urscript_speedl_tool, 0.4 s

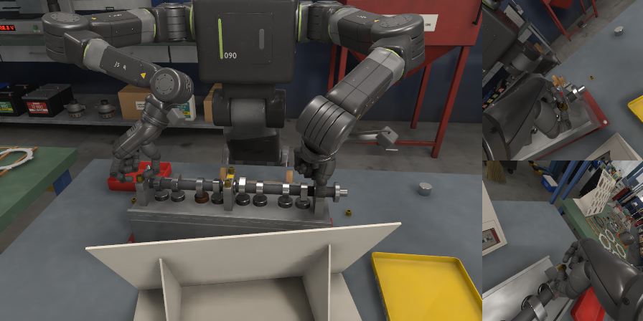R -236 420 643, 1 100 -1, -93 0 -38, 9, tips 18 30 106, 18 64 107, 6 44 74, -10 41 66, -22 39 60. L 152 420 596, -1 100 0, -13 0 -99, 9, tips 18 -30 106, 18 -64 108, 7 -44 74, -10 -40 66, -21 -39 59. Base. Camera 582, -1 50 86, 100 2 0

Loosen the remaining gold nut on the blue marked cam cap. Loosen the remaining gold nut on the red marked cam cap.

speedl(in_tool([-0.003, -0.005, -0.001, 0.00, 0.02, 0.97]), a=5) # right
rq_move(231) # right
set_thumb([0.000, 0.000, 0.000]) # right
set_index([0.000, 0.000, 0.000]) # right
set_middle([0.000, 0.000, 0.000]) # right
set_ring([0.000, 0.000, 0.000]) # right
set_little([0.000, 0.000, 0.000]) # right
speedl(in_tool([0.002, -0.002, 0.000, 0.00, -0.01, 0.97]), a=5) # left
rq_move(229) # left
set_thumb([0.000, 0.000, 0.000]) # left
set_index([0.000, 0.000, 0.000]) # left
set_middle([0.000, 0.000, 0.000]) # left
set_ring([0.000, 0.000, 0.000]) # left
set_little([0.000, 0.000, 0.000]) # left
set_base([0.000, 0.000, 0.000])
